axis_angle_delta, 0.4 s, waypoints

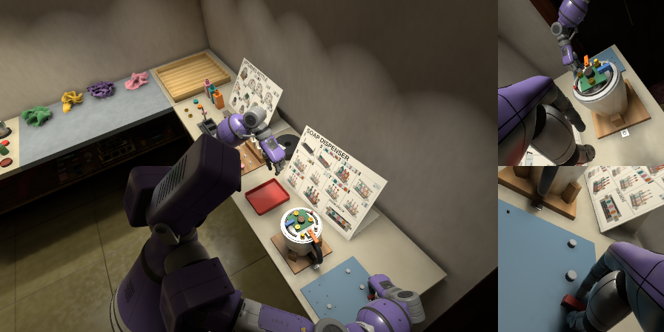R 568 -330 17, 0 0 -100, 32 95 0, 10, tips 15 29 124, 15 64 125, 6 44 74, -10 40 66. L 483 173 261, 0 0 -100, -17 98 0, 10, tips 15 -29 124, 16 -65 125, 7 -43 74, -10 -41 65. Base. Camera 109 -510 1151, 25 63 -74, 87 -48 -11

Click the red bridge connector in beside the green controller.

right position: 0.0 0.0 0.0; gripper: 0.0; thumb: 0.0 0.7 0.0; index: 0.0 -0.9 0.0; middle: 0.0 0.0 0.0; ring: 0.0 0.1 0.0
left position: 0.0 0.0 0.0; gripper: 1.0; thumb: 0.0 -0.1 0.0; index: 0.0 0.1 0.0; middle: -0.1 0.0 0.0; ring: 0.0 0.0 0.0
